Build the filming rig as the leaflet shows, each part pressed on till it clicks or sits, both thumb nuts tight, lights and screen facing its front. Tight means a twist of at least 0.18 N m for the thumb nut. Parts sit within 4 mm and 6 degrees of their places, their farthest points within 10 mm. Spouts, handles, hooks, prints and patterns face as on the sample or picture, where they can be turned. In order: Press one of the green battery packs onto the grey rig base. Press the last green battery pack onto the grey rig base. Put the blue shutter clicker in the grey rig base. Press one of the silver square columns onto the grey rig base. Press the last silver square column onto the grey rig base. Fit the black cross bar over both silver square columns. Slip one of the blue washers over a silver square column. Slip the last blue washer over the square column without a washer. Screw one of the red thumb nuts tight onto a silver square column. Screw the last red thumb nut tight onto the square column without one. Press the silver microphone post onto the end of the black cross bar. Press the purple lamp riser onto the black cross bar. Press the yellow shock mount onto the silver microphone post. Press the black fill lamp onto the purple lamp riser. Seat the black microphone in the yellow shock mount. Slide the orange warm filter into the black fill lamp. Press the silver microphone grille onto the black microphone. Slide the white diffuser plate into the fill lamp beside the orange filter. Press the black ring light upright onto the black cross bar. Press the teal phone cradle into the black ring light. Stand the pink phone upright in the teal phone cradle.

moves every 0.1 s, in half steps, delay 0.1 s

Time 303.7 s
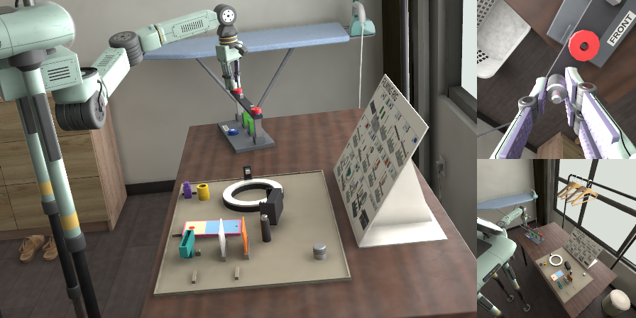C522 R475642789501600501427501432020e393593750

hold
hold
hold
hold
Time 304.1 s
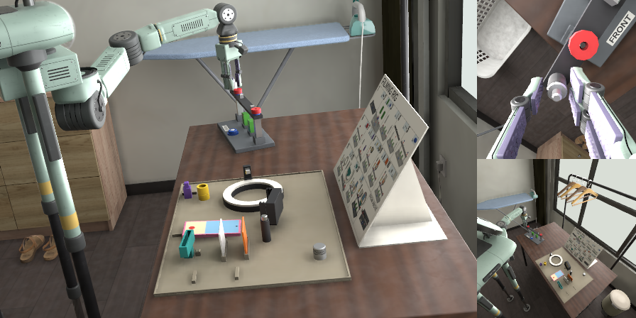C522 R475641789501600501427501432033e394592750

R500492500
R500476500
R501456497
R500438494
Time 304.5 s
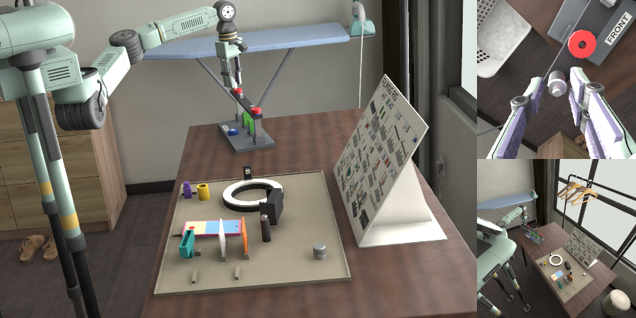C522 R475638789501600501427501432033e394591750

R495434476500496500500
R487442449500492500500
R482460425500488500500e454462496
R480476407498484501500
